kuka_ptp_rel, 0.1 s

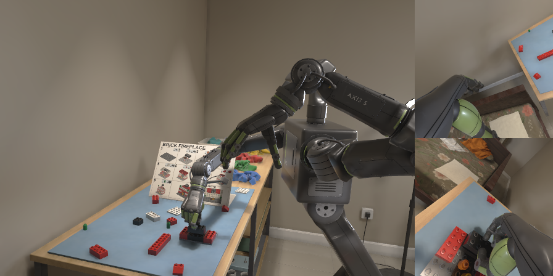R joints 68 36 -88 104 77 -48 -12, 424 -24 861, 0 -1 -100, 23 97 -1, 7, tips 18 31 107, 18 62 108, 6 44 67, -10 42 60, -21 41 54. L joints 59 118 -19 123 115 -80 20, 277 404 1228, 0 0 -100, -100 0 0, 96, tips 15 12 123, 21 -106 124, 4 -106 125, -13 -107 122, -28 -104 102. Torso joints 439. Base. Camera 359 1125 1410, 3 -98 -18, -100 -3 3

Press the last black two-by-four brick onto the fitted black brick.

R: PTP_REL {A1 -0.23, A2 -0.28, A3 -0.14, A4 -0.45, A5 0.35, A6 0.11, A7 -0.98}
R: GRIP(0.0)
